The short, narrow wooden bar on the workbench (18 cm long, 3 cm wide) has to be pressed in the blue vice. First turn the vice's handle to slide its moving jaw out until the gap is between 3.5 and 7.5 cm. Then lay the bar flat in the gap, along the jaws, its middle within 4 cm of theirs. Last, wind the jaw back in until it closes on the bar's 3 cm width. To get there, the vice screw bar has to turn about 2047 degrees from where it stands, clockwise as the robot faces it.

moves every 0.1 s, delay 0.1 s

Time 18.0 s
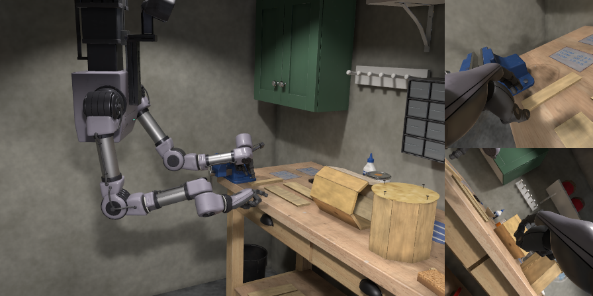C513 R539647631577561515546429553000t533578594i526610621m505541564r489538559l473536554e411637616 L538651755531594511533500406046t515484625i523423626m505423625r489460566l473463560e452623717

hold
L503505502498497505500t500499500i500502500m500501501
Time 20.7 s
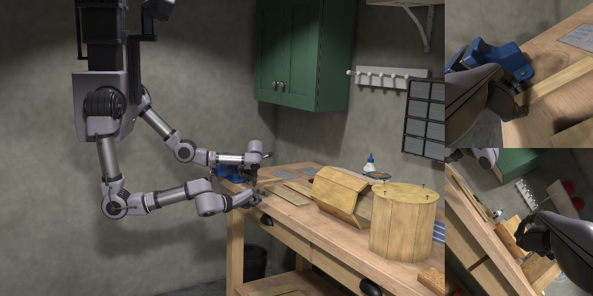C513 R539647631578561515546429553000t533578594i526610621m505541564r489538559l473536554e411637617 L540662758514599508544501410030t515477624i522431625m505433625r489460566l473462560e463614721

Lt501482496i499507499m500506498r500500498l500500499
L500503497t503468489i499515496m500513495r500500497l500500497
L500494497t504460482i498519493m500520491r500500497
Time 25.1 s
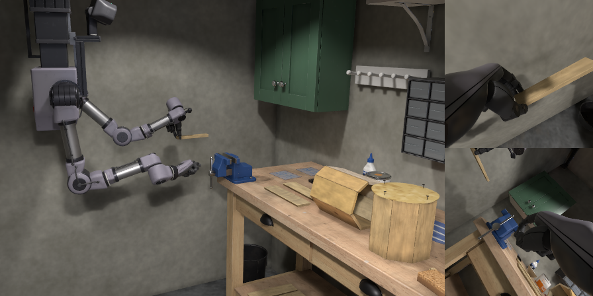C513 R475647735569561538528429564000t533578594i526610621m505541564r489538559l473536554e358637682 L443625852519598508539500408024t515472624i522433625m505434625r488457556l472460551e378613793

R511542517502501498500
R512540518501501497500
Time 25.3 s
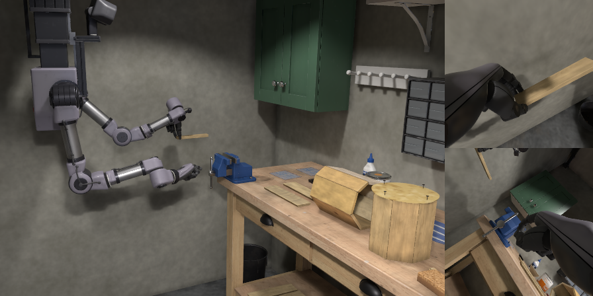C513 R476654737570561538527428564000t533578594i526610621m505541564r489538559l473536554e359637683 L443625852519598509539500408024t515472624i522433625m505434625r488457556l472460551e378613793

R515540519501501498500
R517537521501500498500
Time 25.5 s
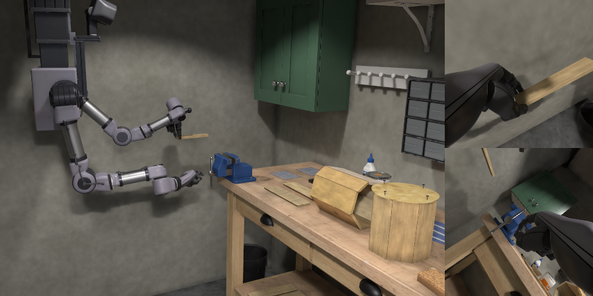C513 R479663741571559539526427563000t533578594i526610621m505541564r489538559l473536554e363637684 L443625852519598509539500408024t515472624i522433625m505434625r488457556l472460551e378613793

R519533522501500498500
R520527522502500498500
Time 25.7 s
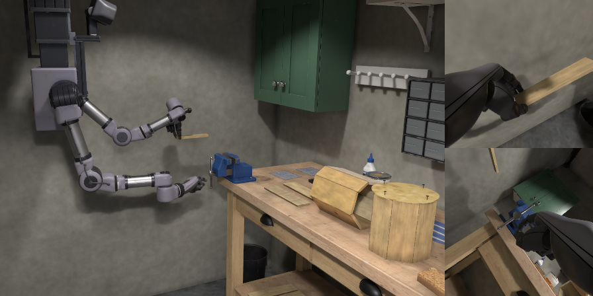C513 R483671746572557539526426562000t533578594i526610621m505541564r489538559l473536554e370635685 L443625852519598509539501408024t515472624i522433625m505434625r488457556l472460551e377613793

R521520522502500498500
R521512519501501498500
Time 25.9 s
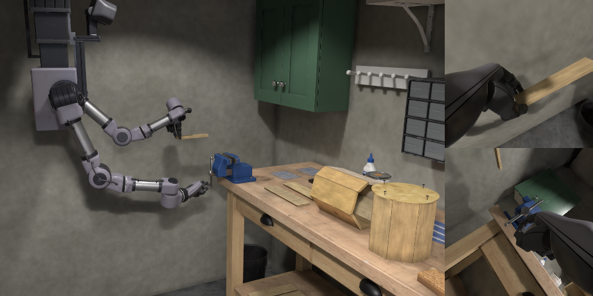C513 R487677751573556539525425561000t533578594i526610621m505541564r489538559l473536554e380632687 L443625852519598509539501408024t515472624i522433625m505434625r488457556l472460551e378613793

R513505511
R505502504
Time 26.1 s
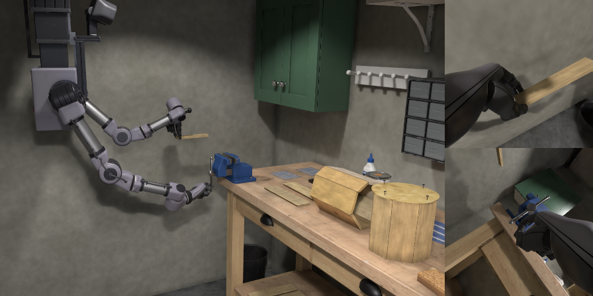C513 R491680755574554539524424560000t533578594i526610621m505541564r489538559l473536554e390627689 L443625852519598509539501408024t515472624i522433625m505434625r488457556l472460551e377613793

Lt502473490m500516493
hold
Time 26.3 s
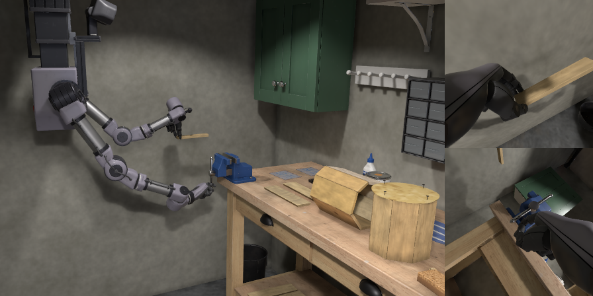C513 R492680756575554539524424560000t533578594i526610621m505541564r489538559l473536554e393626690 L443625852519598509539500408024t515472624i522433625m505434625r488457556l472460551e378613793

hold
hold
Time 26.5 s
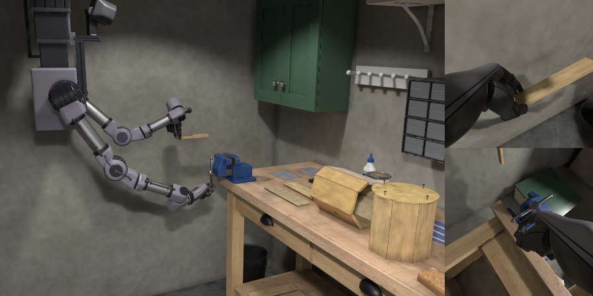C513 R492680756575554539524424560000t533578594i526610621m505541564r489538559l473536554e393626690 L443625852519598508539500408024t515472624i522433625m505434625r488457556l472460551e377613793

R494502513500498500500 L509500498500506500500
R488501526500496500500 L518499495500511500500
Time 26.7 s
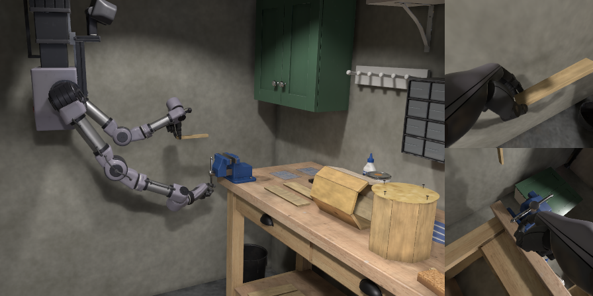C513 R492680756574554539524424560000t533578594i526610621m505541564r489538559l473536554e393626690 L443625852519598508539500408024t515473624i522433625m505434625r488457556l472460551e378613793

R484490538501494499500 L522498494500514500500
R482477543502494497500i500503499 L521499494500514500500
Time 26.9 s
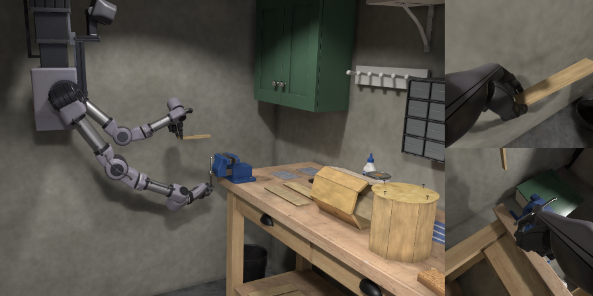C513 R490680760574554541522424561000t533578594i526607622m505541564r489538559l473536554e393625693 L447625851519598507532500405024t515473624i522433625m505434625r488457556l472460551e379612793

R486461536504495495500i501507498 L520499494500514500500t503471489i499515495m500517493
R494449521504497494500 L521498493500514499500t503467487i499517495m500518492
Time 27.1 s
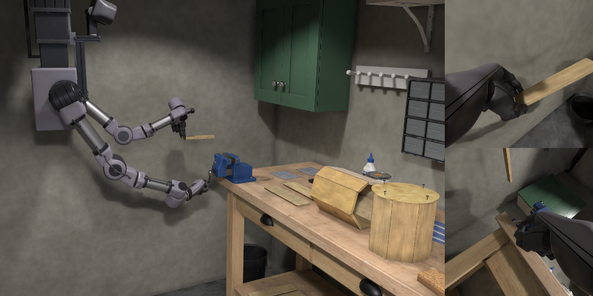C513 R487677768573553544519423561000t533578594i526602623m505541564r489538559l473536554e389626696 L452625849520598505522500402024t515473624i522433625m505434625r488457556l472460551e380611792

R506445498504501494500 L522498491500515499500t504464484i499519493m500520490
R514449478505504494500i501514496 L522499490500515499500t503467487i499517495m500518492
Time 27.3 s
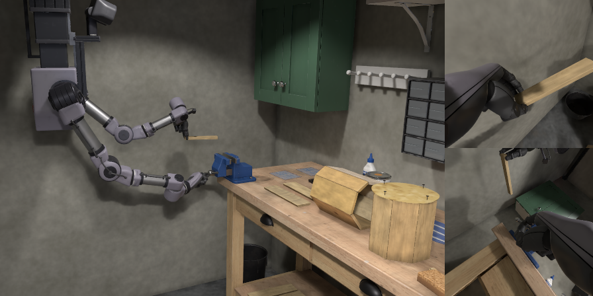C513 R484668773573549548514421560000t533578594i525601624m505541564r489538559l473536554e383629699 L456624847520598503512500401024t515472624i522433625m505434625r488457556l472460551e381610791

R521464461504506496500i501511497 L522499489500514499500t504464484i499518493m500520490
R524482451502508498500i501509497 L522498487499514499500t503470489i499515495m500517493
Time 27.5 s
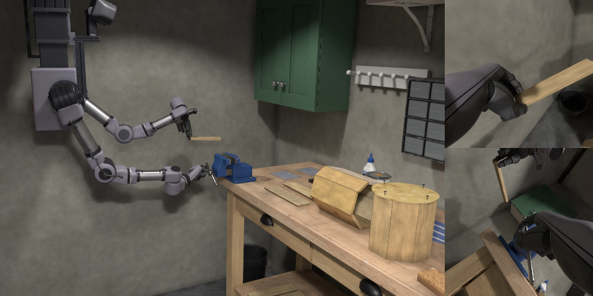C513 R486658770576545547512419557000t533578594i526605623m505541564r489538559l473536554e379631698 L460624846520598500501500400023t515472624i522434625m505434625r488457556l472460551e381609791

R523505450501508501500i501508496 L520499487500514500500t504471489i499514495m500516493
R518526457500507504500i501505497 L520499487500513500500t504472490i499513496
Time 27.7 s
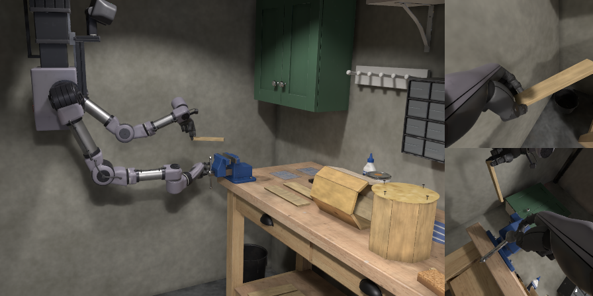C513 R490654760579543544513418556000t533578594i527614620m505541564r489538559l473536554e379632692 L464624843520598498491500400024t514473624i522434625m505434625r488457556l472460551e383608790

R509544472498505506500i500499500 L519500487500514500500m500515494
R500552489497502507500i500496502 L518500486499514499500t503471489i499514495m500516493
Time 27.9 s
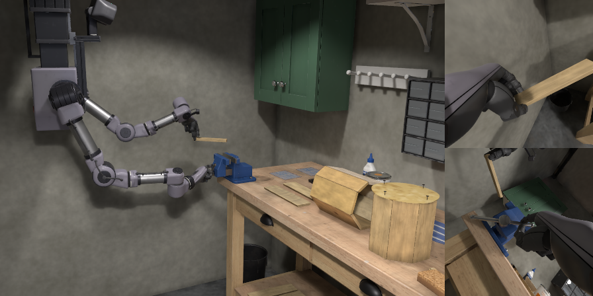C513 R494659752580545540517419556000t533578594i528624615m505541564r489538559l473536554e382631687 L469624840520598496481500402024t515473624i522434625m505434625r488457556l472460551e384606789

R491552510497499507500i499490505 L518500486499514499500t503472490i499513496m500515494
R482545529496496506500i498485508 L516500486500514500500
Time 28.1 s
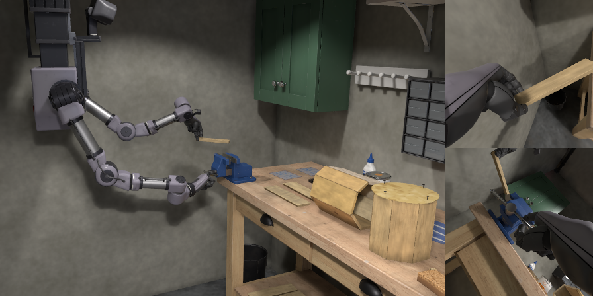C513 R495668749578549539522420556000t533578594i529629611m505541564r489538559l473536554e386630685 L473624837519598494471499404024t515473624i522434625m505434625r488457556l472460551e385605788

R476527546496493503500i498484509 L514500487500514500500
R474507552497492500500i498486507 L514499487500514499500t503469488i499515495m500517493
